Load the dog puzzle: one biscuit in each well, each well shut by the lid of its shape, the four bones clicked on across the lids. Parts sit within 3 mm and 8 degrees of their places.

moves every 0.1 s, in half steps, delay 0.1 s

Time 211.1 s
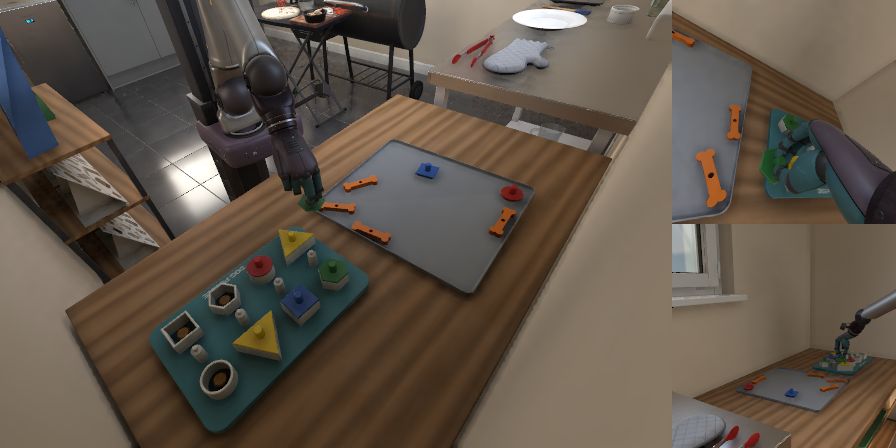C546 R480613381500600500542500409008t515536624i524560625m506558625r490543556l478542551e431519474

R412500403500518500500
R413500404500516500500
R412498403498516499500
R412498403497516500500
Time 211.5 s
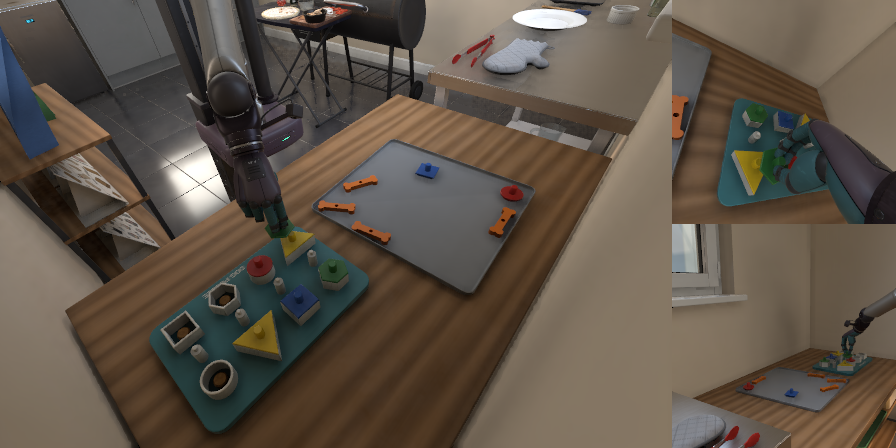C546 R464613363500600501532501405008t515536624i524560625m506558625r490543556l478542551e432521464

R412498403499516502500
R413500404499516502500
R419504411500516500500
R428510422498516499500
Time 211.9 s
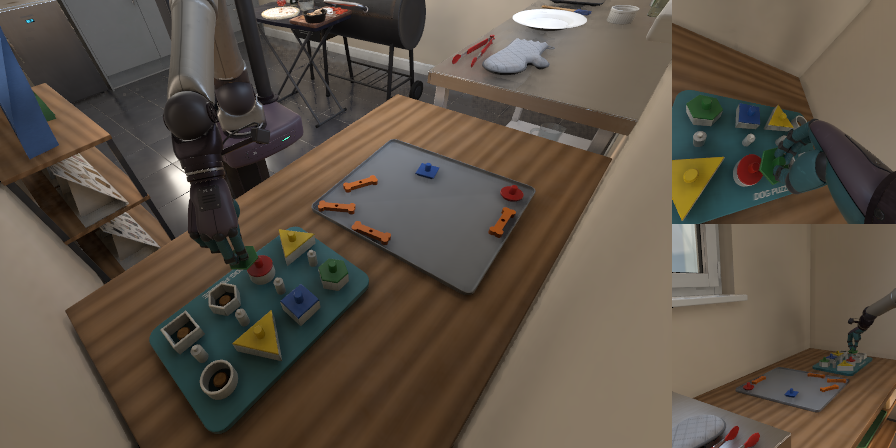C546 R449613345500600500522500402008t515536624i524560625m506558625r490543556l478542551e431526452

R446516442498516499500
R468522465498514499500
R486524485
R495520497499504502500
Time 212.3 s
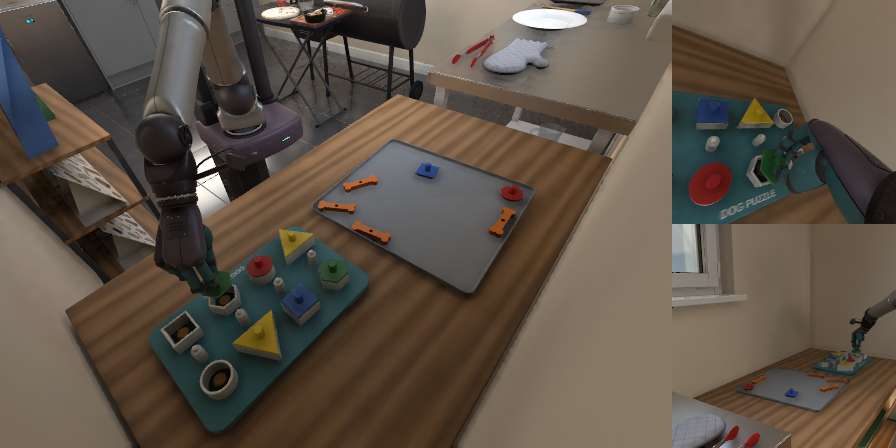C546 R439616333500600500513500401008t515536624i524560625m506558625r490543556l478542551e430531442

R499516502
R500510503
hold
hold
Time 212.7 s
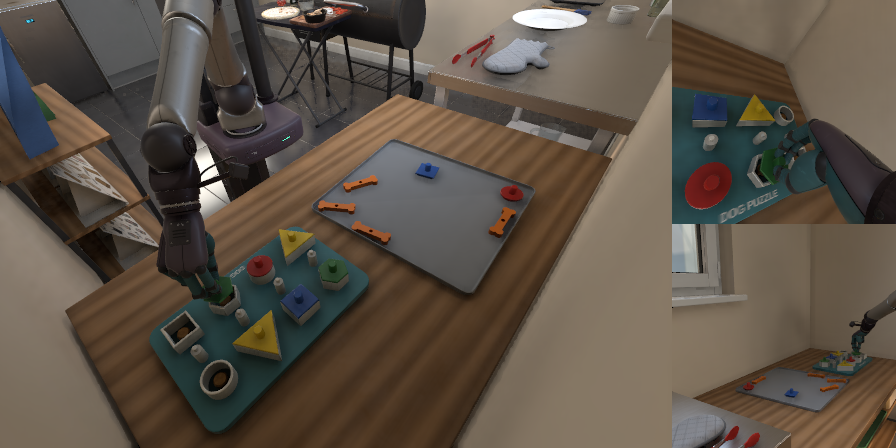C546 R438619333500600500511500401008t515536624i524560625m506558625r490543556l478542551e431532441

hold
R499498502
hold
hold
R500498503
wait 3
R499500502
R500504503500504500500
R499508504500508500500
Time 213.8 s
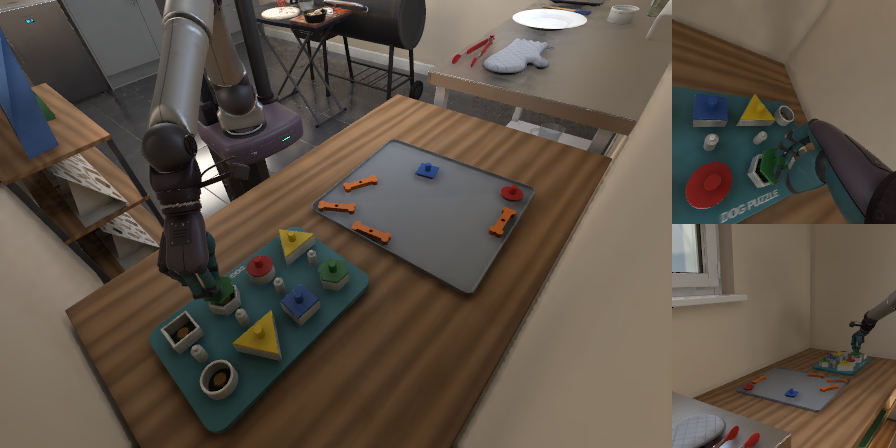C546 R438620333500600500511500401008t515536624i524560625m506558625r490543556l478542551e431532441

R499510504500510500500
R499512504500510500500
R500512503
R500512503
